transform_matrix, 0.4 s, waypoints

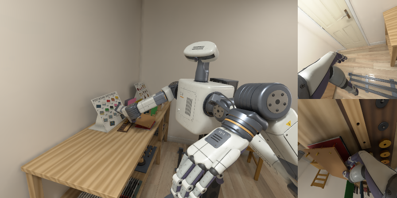R 225 -593 57, -100 1 -1, 1 -16 -99, 4, tips 15 37 124, 24 56 125, 7 56 125, -11 43 56, -22 41 51. L 388 464 333, 0 0 -100, -100 0 0, 96, tips 15 12 123, 21 -106 124, 4 -106 125, -13 -107 122, -28 -104 102. Base. Camera 592 676 590, -32 -91 -25, -95 32 5
right matrix: 0.015 0.006 -1.000 0.225 0.987 -0.162 0.014 -0.593 -0.162 -0.987 -0.008 0.057; gripper: 0.004; thumb: 0.015 0.037 0.124; index: 0.024 0.056 0.125; middle: 0.007 0.056 0.125; ring: -0.011 0.043 0.056; little: -0.022 0.041 0.051
left matrix: 0.000 -1.000 0.000 0.388 -1.000 0.000 0.000 0.464 0.000 0.000 -1.000 0.333; gripper: 0.096; thumb: 0.015 0.012 0.123; index: 0.021 -0.106 0.124; middle: 0.004 -0.106 0.125; ring: -0.013 -0.107 0.122; little: -0.028 -0.104 0.102
base: 0.000 0.000 0.000

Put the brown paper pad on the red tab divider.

right matrix: 0.015 0.004 -1.000 0.225 0.987 -0.162 0.014 -0.593 -0.162 -0.987 -0.006 0.057; gripper: 0.015; thumb: 0.015 0.032 0.124; index: 0.024 0.062 0.125; middle: 0.006 0.063 0.125; ring: -0.010 0.041 0.063; little: -0.021 0.039 0.058
